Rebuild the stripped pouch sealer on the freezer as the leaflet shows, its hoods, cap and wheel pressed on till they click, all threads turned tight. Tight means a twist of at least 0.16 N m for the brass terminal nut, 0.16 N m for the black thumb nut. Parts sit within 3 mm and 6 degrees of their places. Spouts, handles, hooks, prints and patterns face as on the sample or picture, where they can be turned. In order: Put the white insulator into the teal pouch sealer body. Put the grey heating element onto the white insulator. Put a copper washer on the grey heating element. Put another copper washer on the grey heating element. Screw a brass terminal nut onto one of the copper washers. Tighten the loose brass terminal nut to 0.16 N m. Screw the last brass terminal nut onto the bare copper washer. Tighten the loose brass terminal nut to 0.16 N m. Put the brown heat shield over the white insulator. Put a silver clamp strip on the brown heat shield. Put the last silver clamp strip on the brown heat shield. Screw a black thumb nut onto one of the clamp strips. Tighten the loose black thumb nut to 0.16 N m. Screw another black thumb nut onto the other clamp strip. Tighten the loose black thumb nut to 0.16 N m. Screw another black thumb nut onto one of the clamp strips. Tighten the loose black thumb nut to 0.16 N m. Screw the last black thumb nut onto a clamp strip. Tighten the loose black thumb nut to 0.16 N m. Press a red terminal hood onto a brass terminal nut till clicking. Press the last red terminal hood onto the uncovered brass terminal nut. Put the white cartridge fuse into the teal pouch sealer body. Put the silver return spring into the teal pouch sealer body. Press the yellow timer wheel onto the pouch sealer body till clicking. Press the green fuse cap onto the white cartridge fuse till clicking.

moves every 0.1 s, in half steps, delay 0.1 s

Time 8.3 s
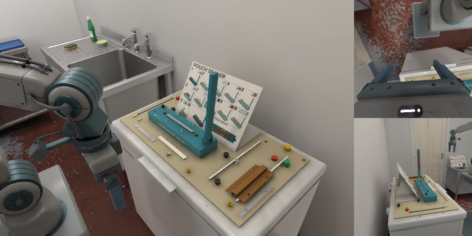C535 R456606337500600500442501582110e369535343

hold
B502500494
B507500480
B513500461
B518499446
R501500498 B521499439
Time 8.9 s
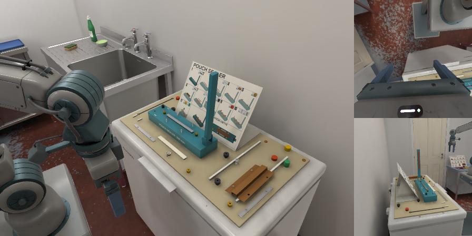C535 R458606330500600500453501588110e372535346

B521499442
B517499452
B511500467
B506500488
R499500502 B510500510
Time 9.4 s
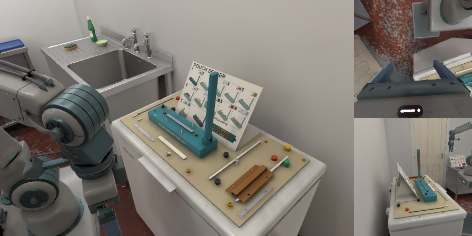C535 R461606322500600500465500594110e378535349

B523501530
B539502546
B549502554
R503500503 B550502554
B544502549
